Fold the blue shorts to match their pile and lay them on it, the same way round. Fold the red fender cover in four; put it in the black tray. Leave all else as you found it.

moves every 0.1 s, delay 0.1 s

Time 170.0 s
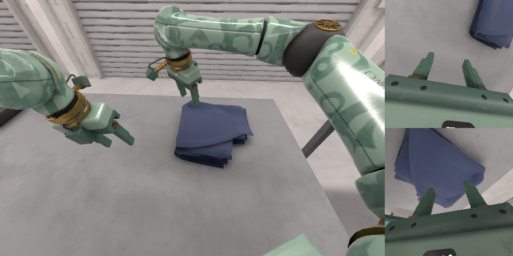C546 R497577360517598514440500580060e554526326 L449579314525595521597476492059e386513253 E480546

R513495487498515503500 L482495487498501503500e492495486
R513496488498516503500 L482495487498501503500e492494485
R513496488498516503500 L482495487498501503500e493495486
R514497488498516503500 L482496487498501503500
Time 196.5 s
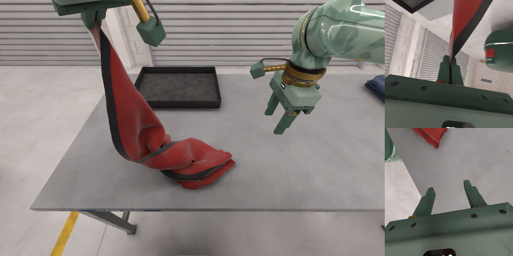C549 R553576322500600500500500600060e614525283 L453520331442558557430500429002e417482277 E500549

R500493499e500495498 L500493498e501492496
R500489499e499491497 L500489498e502486493
R500486499e498487497 L500486498501500500500e502483492
R500485499e498484496 L500484498e502482493
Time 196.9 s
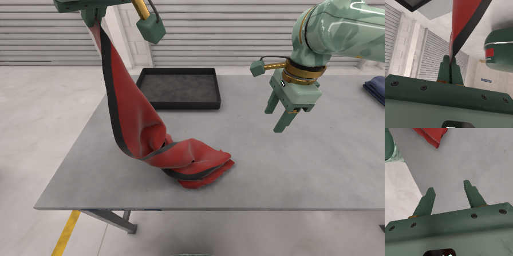C549 R553575323500600500500500600060e613525284 L453520332442558557430500429002e417481276 E500549

R500481499e498481495 L500481499e502479492
R500478499501500500500e498479495 L500478499e502478492
R500475499e497478495 L500475499e502477492
R500473499e497476496 L500473499e502476491
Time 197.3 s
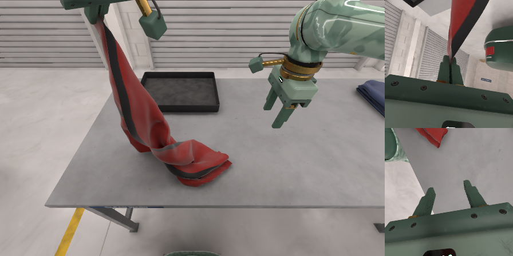C549 R553575327500600501500499600060e612526286 L453519336442557557430500428002e419481277 E500549

R500476499e497477496 L500476499e502478493
R500479500e497479496 L500478499e501480495
R500480500e497480497 L500479500e501480495
R500479500e497479497 L500479500e501480495
